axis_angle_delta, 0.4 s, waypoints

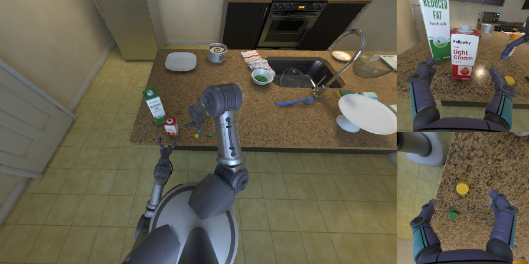R 301 -292 975, 1 3 -100, 96 -26 1, 72, tips 0 -42 96, 8 41 97, -8 42 96. L 356 -147 998, 70 -70 -11, -71 -71 0, 76, tips 0 44 96, 8 -43 97, -8 -43 97. Camera 28 -46 1604, 36 -34 -87, -69 -72 0

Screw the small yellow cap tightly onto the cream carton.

right position: -0.4 -0.3 -0.8; rotation: -0.67 0.43 0.60 1.8; gripper: 7.3; thumb: 0.0 0.0 0.0; index: 0.0 0.1 0.0; middle: 0.0 0.1 0.0
left position: 0.0 0.0 0.0; gripper: 7.6; thumb: 0.0 -0.1 0.0; index: 0.0 0.0 0.0; middle: 0.0 0.0 0.0
